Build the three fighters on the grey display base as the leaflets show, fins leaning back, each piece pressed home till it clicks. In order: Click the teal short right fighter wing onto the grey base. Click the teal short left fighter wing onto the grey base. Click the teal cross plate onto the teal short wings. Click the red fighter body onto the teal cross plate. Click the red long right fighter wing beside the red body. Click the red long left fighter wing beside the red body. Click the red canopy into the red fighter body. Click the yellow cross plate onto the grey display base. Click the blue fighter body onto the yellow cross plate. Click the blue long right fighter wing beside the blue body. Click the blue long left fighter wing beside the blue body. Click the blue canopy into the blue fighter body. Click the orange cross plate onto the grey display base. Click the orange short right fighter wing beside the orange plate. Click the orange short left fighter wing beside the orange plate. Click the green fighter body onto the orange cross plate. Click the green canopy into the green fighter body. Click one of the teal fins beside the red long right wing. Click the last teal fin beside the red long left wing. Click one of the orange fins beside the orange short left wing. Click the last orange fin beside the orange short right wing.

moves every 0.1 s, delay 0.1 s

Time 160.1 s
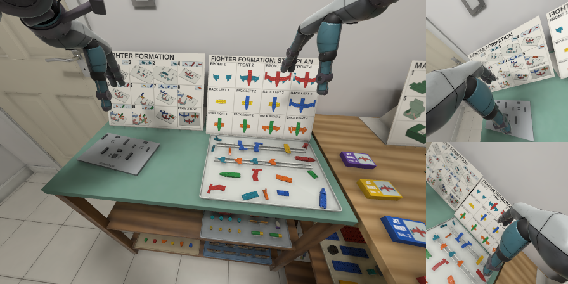C543 R560542355500600500478500598119t521486652i530630654m506630655e658544290 L434552355500600500522500403119t522514652i530370654m506370654e354540264 E487543

hold
E508500
E530501
E562502
E596503
E625504
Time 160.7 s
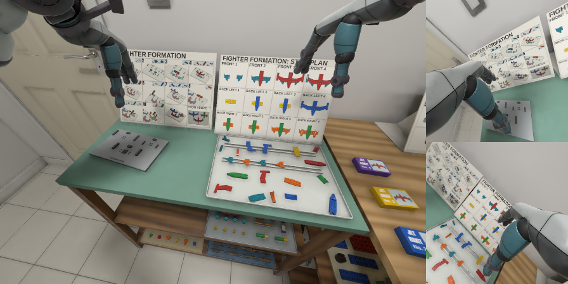C543 R572542348500600500488500599119t521486652i530630654m506630655e663544275 L446552361500600500513500401119t522514652i530370654m506370654e357540278 E493543

E644504
E651504
E646504
E630504
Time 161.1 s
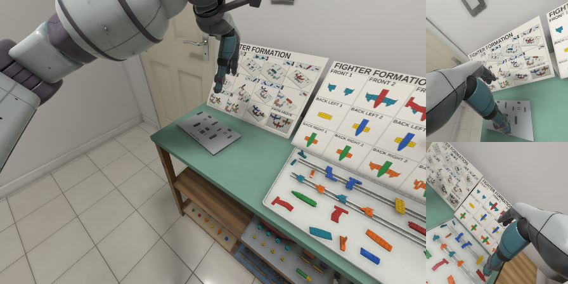C544 R623542294500600500542500591119t521486652i530630654m506630655e662544184 L523551371500600500459500409119t522514652i530370654m506370654e404539348 E525544

E602503
E567502
hold
hold
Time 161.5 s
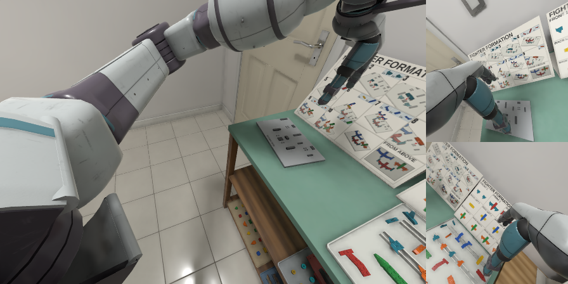C545 R639542231500600500579500561119t521486652i530630654m506630655e622544115 L586551345500600500421500438119t522514652i530370654m506370654e469539380 E552545

hold
hold
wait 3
B500501500
B500503499
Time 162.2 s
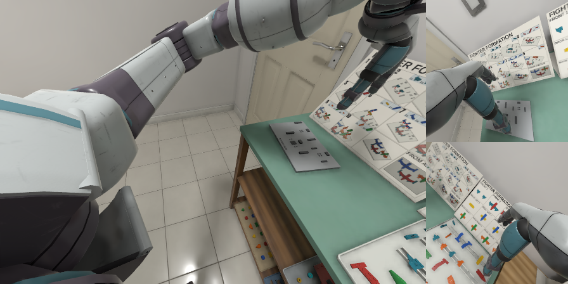C545 R639542224500600500582500557119t521486652i530630654m506630655e616544109 L591551341500600500418500443119t522514652i530370654m506370654e477539381 E555545

B500506498
B500508496
B501511496
B501514495
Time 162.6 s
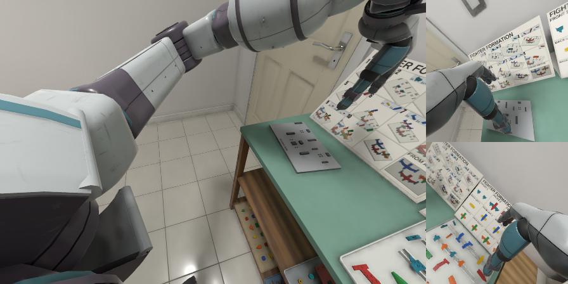C545 R639542224500600500582500557119t521486652i530630654m506630655e616544110 L591551341500600500418500443119t522514652i530370654m506370654e477539381 E555545

B501517494
B500519492
B501522491
B501524491
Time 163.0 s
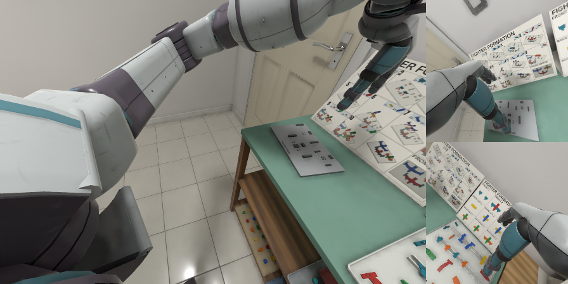C545 R639542224500600500582500557119t521486652i530630654m506630655e616544109 L591551341500600500418500443119t522514652i530370654m506370654e477539381 E555545

B501526490
B501528489
B501531488
B502533488
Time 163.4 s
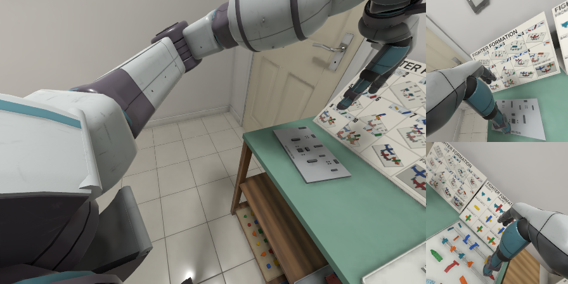C545 R639542224500600500582500557119t521486652i530630654m506630655e616544109 L591551341500600500418500443119t522514652i530370654m506370654e477539381 E555545

B502534488
B502535487
B501537486
B501538485
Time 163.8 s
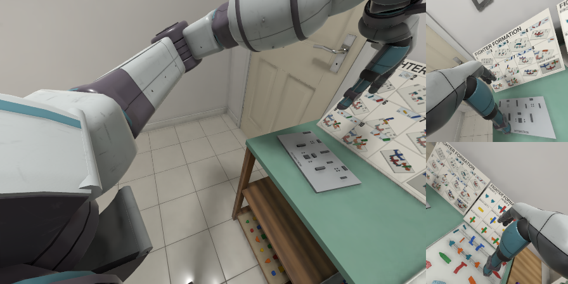C545 R639542224500600500582500557119t521486652i530630654m506630655e616544109 L591551341500600500418500443119t522514652i530370654m506370654e477539381 E555545

B502539485
B502540485
B502541484
B502541484
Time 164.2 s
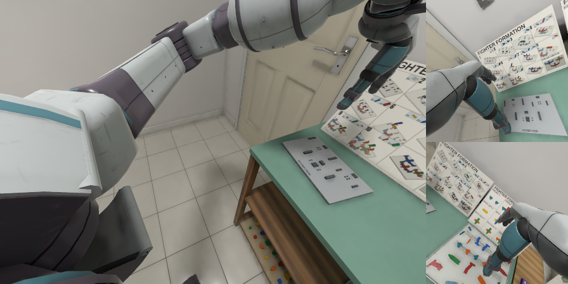C545 R639542225500600500582500557119t521486652i530630654m506630655e616544110 L591551341500600500418500443119t522514652i530370654m506370654e477539382 E555545

B502541484
B502542484
B502542484
B502542484
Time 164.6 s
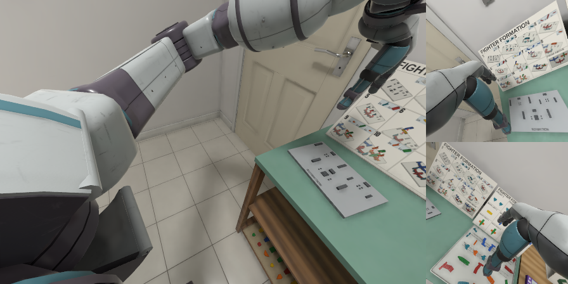C545 R639542225500600500582500557119t521486652i530630654m506630655e616544110 L591551341500600500418500443119t522514652i530370654m506370654e477539382 E555545

B502541485
B502540485
B502539485
B502539485
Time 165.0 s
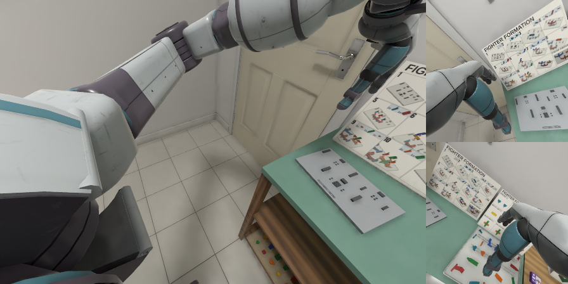C545 R639542224500600500582500557119t521486652i530630654m506630655e616544109 L591551341500600500418500443119t522514652i530370654m506370654e477539381 E555545

B502538485
B502536486
B501534487
B501533488
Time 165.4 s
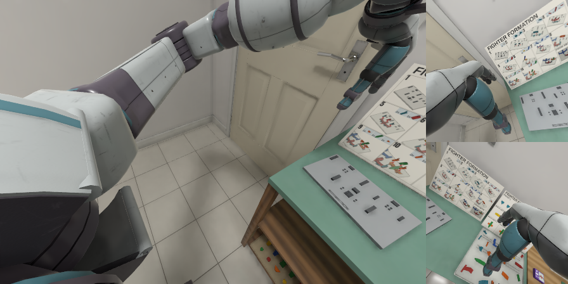C545 R639542224500600500582500557119t521486652i530630654m506630655e616544109 L591551341500600500418500443119t522514652i530370654m506370654e477539381 E555545

B501531488
B501529489
B501527490
B501525491
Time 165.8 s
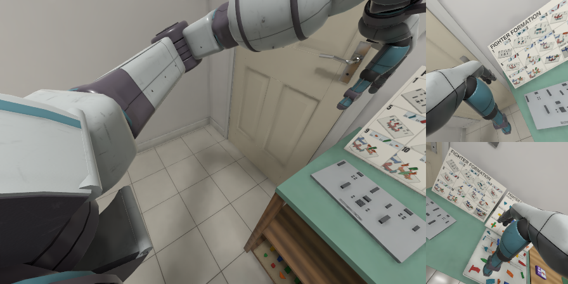C545 R639542224500600500582500557119t521486652i530630654m506630655e616544109 L591551341500600500418500443119t522514652i530370654m506370654e477539381 E555545

B501523491
B501520492
B501518493
B501515494
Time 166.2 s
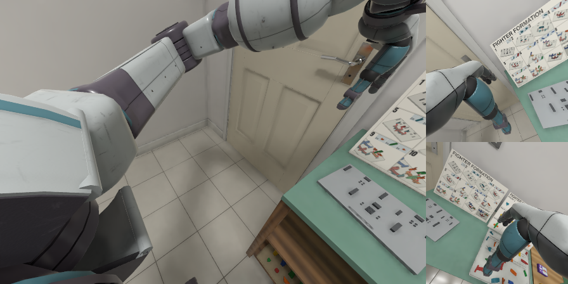C545 R639542224500600500582500557119t521486652i530630654m506630655e616544109 L591551341500600500418500443119t522514652i530370654m506370654e477539381 E555545

B501512495
B500509496
B500507498
B500504499
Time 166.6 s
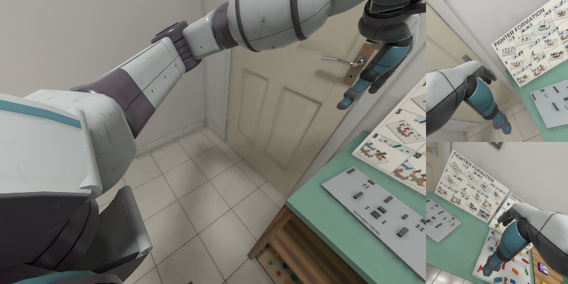C545 R639542224500600499582500557119t521486652i530630654m506630655e616544109 L591551341500600500418500443119t522514652i530370654m506370654e477539381 E555545

hold
hold
hold
hold
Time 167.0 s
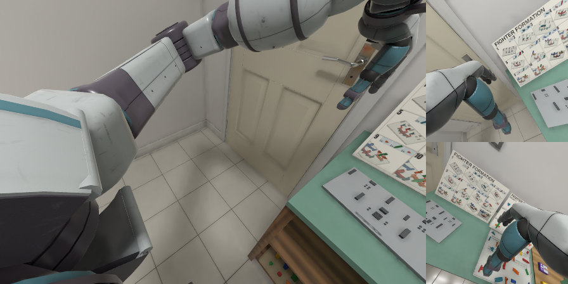C545 R639542224500600500582500557119t521486652i530630654m506630655e616544109 L591551341500600500418500443119t522514652i530370654m506370654e477539381 E555545

hold
hold
E491499
E470497
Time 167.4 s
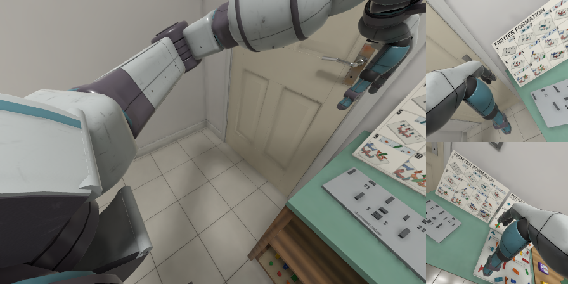C545 R639542224500600500582500557119t521486652i530630654m506630655e616544109 L591551341500600500418500443119t522514652i530370654m506370654e477539381 E555545

E441494
E409491
E380487
E356485
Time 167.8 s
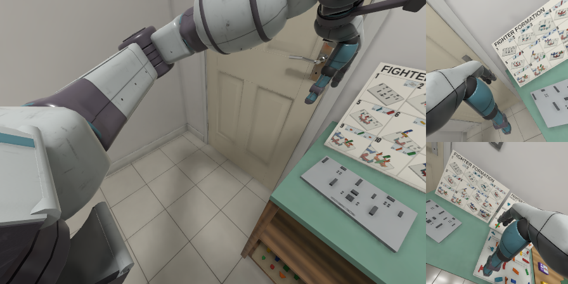C544 R637542250500600500570500572119t521486652i530630654m506630655e637544133 L569551356500600500431500428119t522514652i530370654m506370654e448539374 E544544

E341483
E334483
E337483
E349485
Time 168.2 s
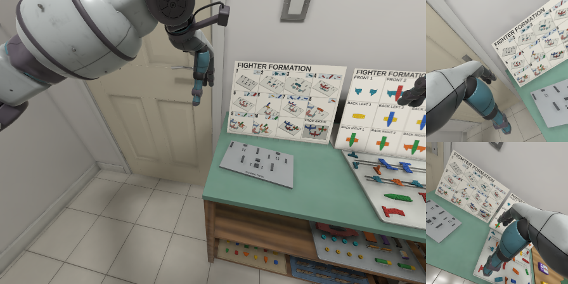C540 R600543326500600500514500599119t521486652i530630654m506630655e669545231 L482553371500600500486500401119t522514652i530370654m506370654e375541314 E508540

E369487
E396489
E429492
hold
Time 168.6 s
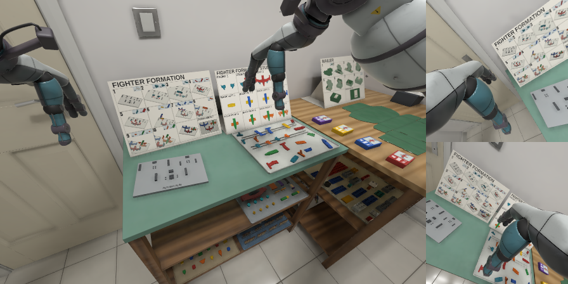C536 R530544364500600500457500590119t521486652i530630654m506630655e640547323 L408554335500600500544500410119t522514652i530370654m506370654e350542229 E474537

hold
hold
hold
hold
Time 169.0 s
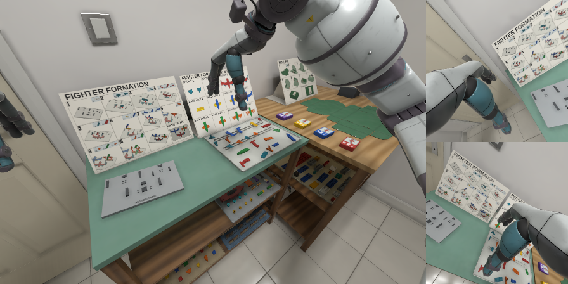C535 R512545366500600500445500583119t521486652i530630654m506630655e627547341 L394554322500600500556500417119t522514652i530370654m506370654e352542208 E466536

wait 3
R499501499499500501500
R497502498498500502500
R494503496496500503500
R492504494494500505500
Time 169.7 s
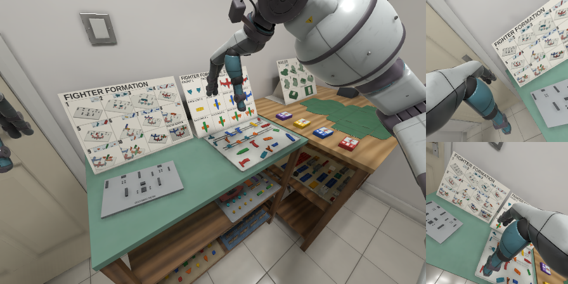C535 R511545366499600498445501583119t521486652i530630654m506630655e627547341 L394554322500600500556500417119t522514652i530370654m506370654e351542208 E466536

R489505491492500507500
R488505490491500509500
R486505487489501511500e507500494
R484504485486502512500
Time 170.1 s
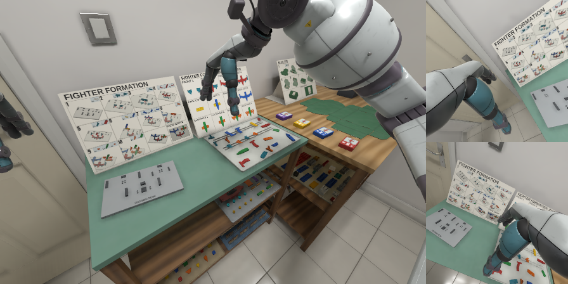C535 R506547361488598487445505583119t521486652i530630654m506630655e627549340 L394554322500600500556500417119t522514652i530370654m506370654e352542208 E466536

R482502483483502513500
R481501483481503515500
R481499482478504516500e510504492
R481495481476505517500e511502491
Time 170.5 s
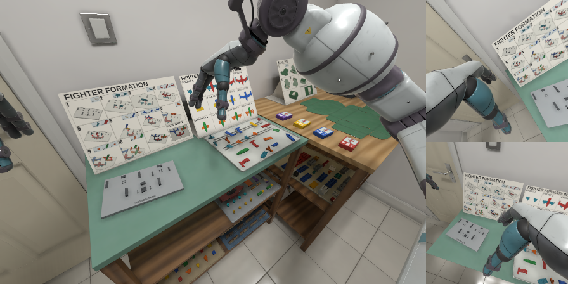C535 R497548353469588465446514583119t521486652i530630654m506630655e630550338 L394554322500600500556500417119t522514652i530370654m506370654e352542208 E466536

R480490481473507518500e511503491
R481486483470508518500e510502491
R482481487467510518500
R484476492464511519500
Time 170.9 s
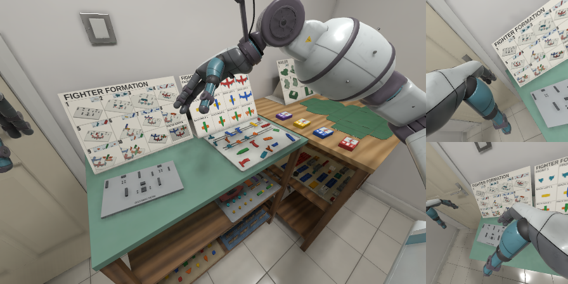C535 R488542345446559439448534579119t521486652i530630654m506630655e633551335 L394554322500600500556500417119t522514652i530370654m506370654e352542208 E466536

R486473499462512519500
R489470507459514519500
R492468516457515518500
R497469526455516518500
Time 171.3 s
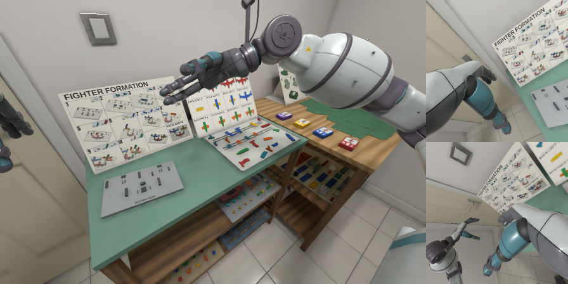C535 R481528345426505433449560562119t521486652i530630654m506630655e637553332 L394554322500600500556500417119t522514652i530370654m506370654e352542208 E466536

R501471536452517518500
R505476542450517517500
R505481539451515516500e509494491
R501487528453511515500e505493495
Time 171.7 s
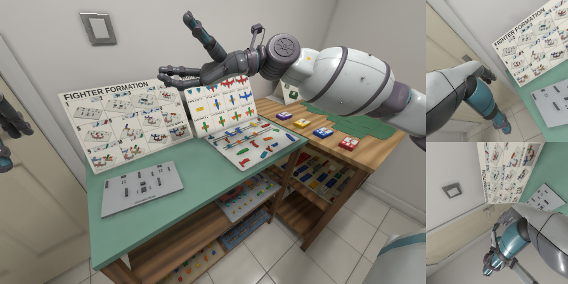C535 R482514361419450468442577526119t521486652i530630654m506630654e642553328 L394554322500600500556500417119t522514652i530370654m506370654e351542208 E466536

R498493518454508513500e504494497
R497501515454506511500e501495499
R498509516454506510500e501496499
R499518518453507508500
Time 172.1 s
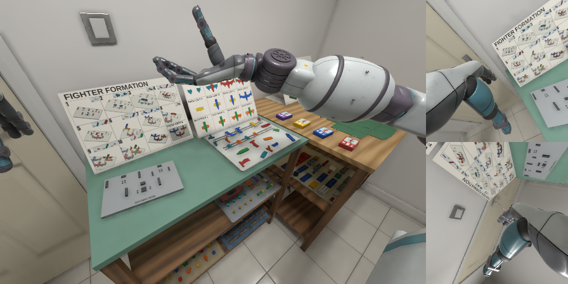C535 R481511371429432518429568483119t521486652i530630654m506630654e644550326 L394554322500600500556500417119t522514652i530370654m506370654e352542208 E466536

R500527518453507506500
R501535516453508505500
R502544512453509504500
R504551507454510502500
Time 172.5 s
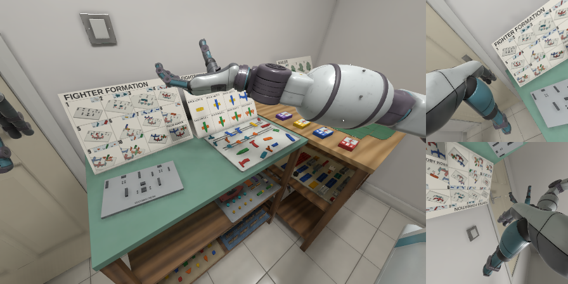C535 R482524381440455566420538454119t521486652i530630654m506630654e644549326 L394554322500600500556500417119t522514652i530370654m506370654e352542208 E466536

R506557502454510500500
R510558499453512500500
R516551501454516501500
R522537506457519504500
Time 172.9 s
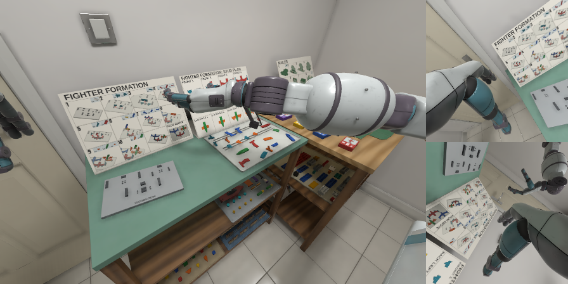C535 R486550383454508588411503454119t521486652i530630654m506630654e644548326 L394554322500600500556500417119t522514652i530370654m506370654e351542208 E466536

R527524510461521506500
R529518509465522506500
R530515506467523506500
R530513503468523506500
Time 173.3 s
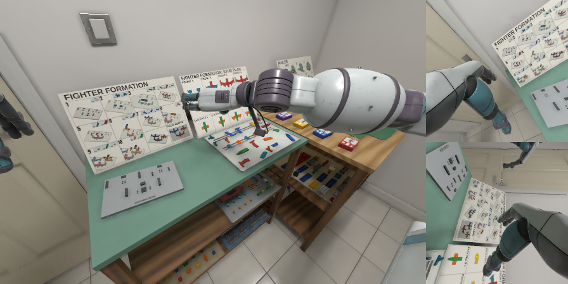C535 R498562386478553582403478488119t521486652i530630654m506630654e646547324 L394554322500600500556500417119t522514652i530370654m506370654e351542208 E466536

R531511499469523506500
R532509496471523506500
R531507493473522506500
R529505491475521505500
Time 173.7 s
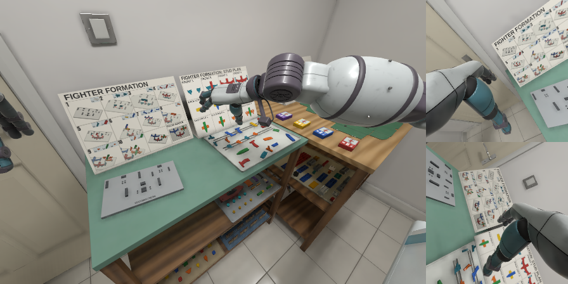C535 R512568384494583556409473531119t521486652i530630654m506630654e649544321 L394554322500600500556500417119t522514652i530370654m506370654e352542208 E466536

R525503490477520504500
R523502489479519503500
R521501488482517502500
R518500488484515502500
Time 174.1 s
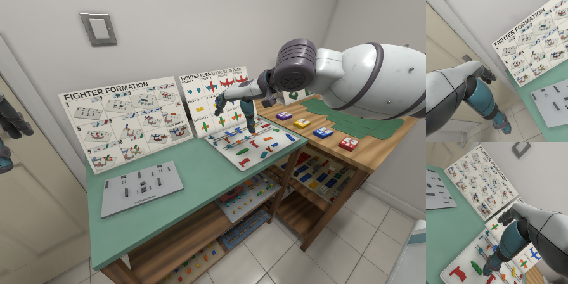C535 R523570378500596527424483562119t521486652i530630654m506630654e652541317 L394554322500600500556500417119t522514652i530370654m506370654e352542208 E466536

R515499489486513502500
R514499490488512501500
R512499492490510500500
R509499493492508500500
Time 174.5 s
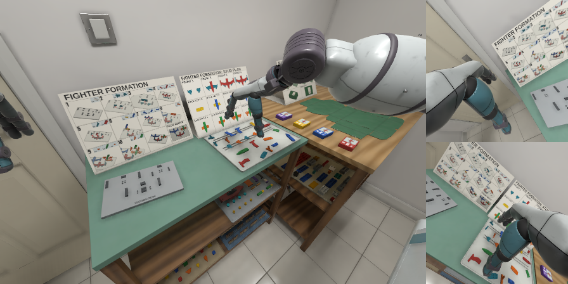C535 R529570373500600508437494578119t521486652i530630654m506630654e654540315 L394554322500600500556500417119t522514652i530370654m506370654e351542208 E466536

R506499494494506500500
R504499496496504500500
hold
hold
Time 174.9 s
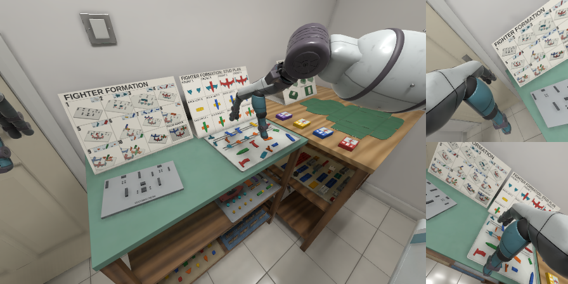C535 R532570370500600500444500583119t521486652i530630654m506630654e654539314 L394554322500600500556500417119t522514652i530370654m506370654e352542208 E466536

hold
R500500500i499500500m500497500
Ri497500500m500476497
Ri494500500m501443479
Ri493500499m502431450
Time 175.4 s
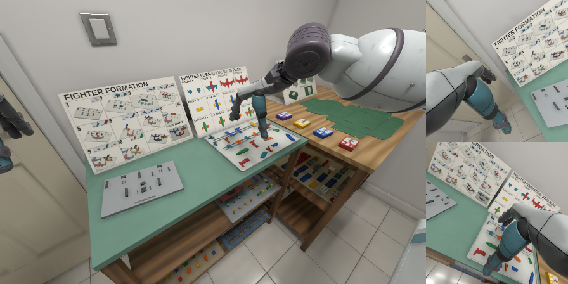C535 R532570370500600500444500583119t521486652i529630654m506624654e654539314 L394554322500600500556500417119t522514652i530370654m506370654e352542208 E466536

Rm502450445
Rm502479460
hold
Rm500500494
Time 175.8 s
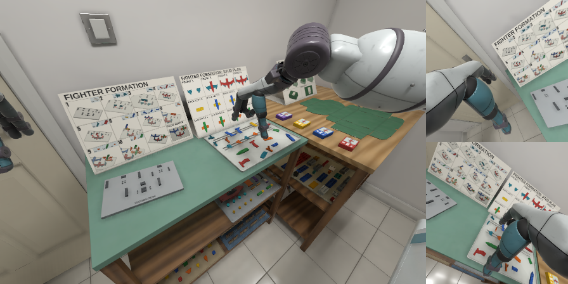C535 R532570370500600500444500583084t522486652i522626654m508555599e654539314 L394554322500600500556500417119t522514652i530370654m506370654e352542208 E466536

Rm500500498
R500496501 L499500495
R501491503499501501500 L497500487
R505490511499505502500 L495500477
